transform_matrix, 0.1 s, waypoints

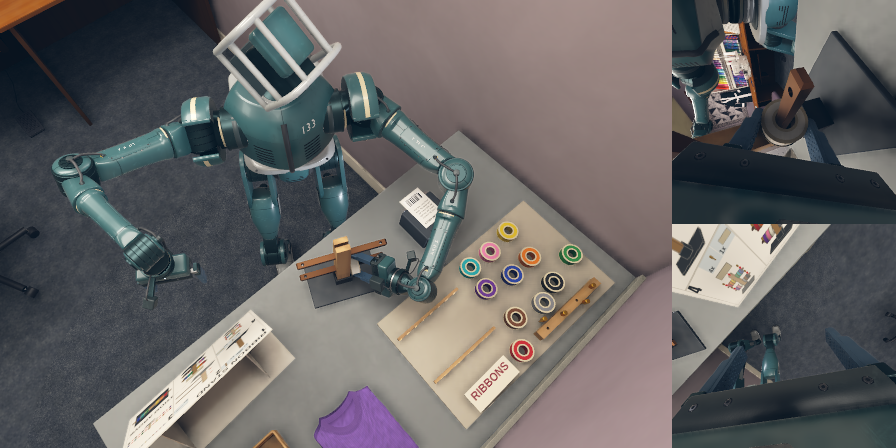R 433 -319 222, 0 0 -100, 0 -100 0, 110. L 425 127 90, -61 -68 -40, 50 6 -87, 57. Base. Camera 821 12 1274, -41 7 -91, 19 98 -1
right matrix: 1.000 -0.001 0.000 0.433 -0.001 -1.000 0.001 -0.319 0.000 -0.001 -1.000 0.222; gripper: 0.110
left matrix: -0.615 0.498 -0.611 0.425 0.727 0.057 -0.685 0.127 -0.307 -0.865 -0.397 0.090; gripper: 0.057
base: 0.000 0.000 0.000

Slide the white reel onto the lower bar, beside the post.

right matrix: 1.000 -0.001 0.001 0.433 -0.001 -1.000 0.001 -0.319 0.001 -0.001 -1.000 0.222
left matrix: -0.610 0.503 -0.612 0.423 0.731 0.061 -0.679 0.128 -0.304 -0.862 -0.405 0.091; gripper: 0.051
base: 0.000 0.000 0.001
